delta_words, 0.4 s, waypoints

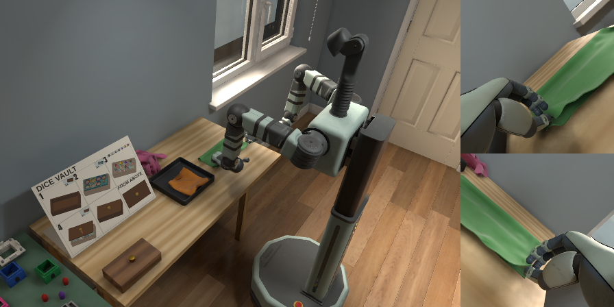R 188 1169 1601, -42 91 -3, -80 -35 49, 3, tips 13 33 103, 20 49 105, 5 48 104, -8 34 50. L 29 1171 1407, -13 90 43, 66 40 -64, 5, tips 13 -32 103, 19 -49 105, 5 -49 104, -8 -34 50. Base. Camera 1194, 5 62 79, 100 -8 0

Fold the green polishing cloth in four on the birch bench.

R up 1 cw 1 tipright 1 open 24t500486502i500511501m500511501r500499505 L right 2 up 1 near 3 tipnear 1 cw 1 open 22t500512502i501490501m500491502r500500504 B500500500
